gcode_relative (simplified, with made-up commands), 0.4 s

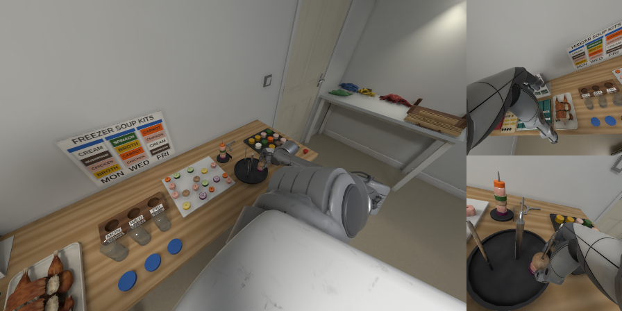R 285 -741 70, 21 19 -96, 67 -75 0, 28, tips 14 20 134, 17 81 135, 7 47 72, -11 45 65. L 473 118 636, 0 0 -100, -100 0 0, 104, tips 9 10 133, 25 -112 135, 6 -113 135, -11 -113 131. Base. Head -59 43. Camera 96 -74 764, 37 -63 -68, -86 -51 0

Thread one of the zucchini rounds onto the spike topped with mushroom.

T1 G91 G1 X-0.3 Y-0.1 Z23.1 A0.0 B0.0 C0.0 S28.3
T1 M100 (index) 0.0 0.9 0.0
T1 M100 (middle) 0.0 -0.1 4.2
T1 M100 (ring) 0.0 -0.7 3.2
